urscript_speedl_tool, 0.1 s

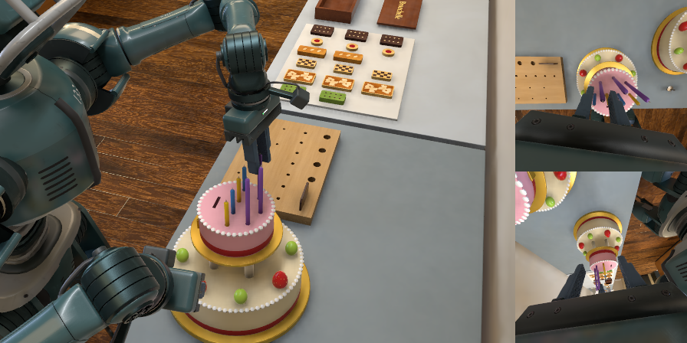R -112 630 486, 12 79 60, -98 0 20, 60. L 4 650 773, 12 99 -7, -50 -1 -87, 27. Base. Camera 1822, 0 66 75, 100 0 0

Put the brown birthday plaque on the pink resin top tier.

speedl(in_tool([0.000, 0.000, 0.000, 0.00, 0.00, 0.00]), a=5) # right
rq_move(116) # right
speedl(in_tool([0.022, -0.004, -0.187, 0.07, -0.04, -0.08]), a=5) # left
rq_move(204) # left
set_base([0.000, 0.000, 0.00])
